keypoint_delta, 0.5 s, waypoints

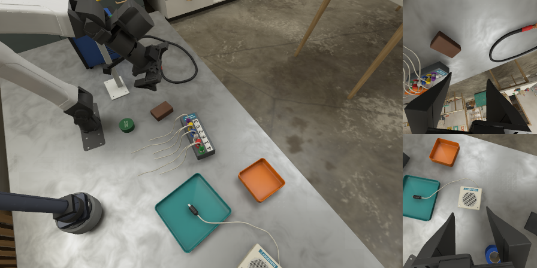R 98 476 -52, 31 84 44, 88 -7 -48, 68. L -154 479 510, 52 83 17, 15 -29 95, 75. Camera 606, -1 85 53, 100 1 0

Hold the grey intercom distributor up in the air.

R470477551512518462503489509 L523491494470527490511488480
